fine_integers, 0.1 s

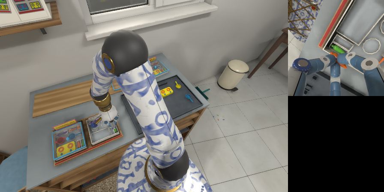R 378 123 92, -14 -1 -99, 99 0 -14, 5, tips 0 -10 145, 11 5 145, -9 4 145. Base. Camera 7 118 781, 55 -27 -79, -44 -90 0
37800,12303,9232,-21541,-21552,1603,483,0,-953,14482,1057,501,14476,-923,391,14512,0,0,0

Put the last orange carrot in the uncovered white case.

37618,14017,7765,-21669,-21540,1347,142,0,-1013,14465,791,455,14362,-693,358,14403,-3,-2,0
